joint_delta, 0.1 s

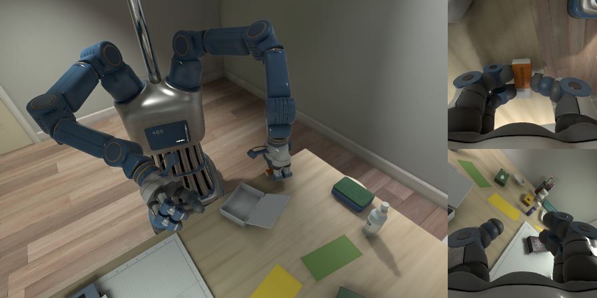R joints 28 85 70 76 38 -17 -75, 745 24 159, 79 55 -26, 59 -59 56, 50, tips 0 -37 116, 15 36 118, -15 35 118. L joints 38 63 49 69 112 -71 -158, 588 312 31, 3 0 -100, -100 -4 -3, 17, tips 0 21 107, 15 -19 109, -15 -19 109. Torso joints 74. Camera 1069 47 608, -73 16 -67, 27 96 -6

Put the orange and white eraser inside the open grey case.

R500500500500500500500501t500500500i500500500m500500500 L485498495488508493563485t500497498i500503498m500503498
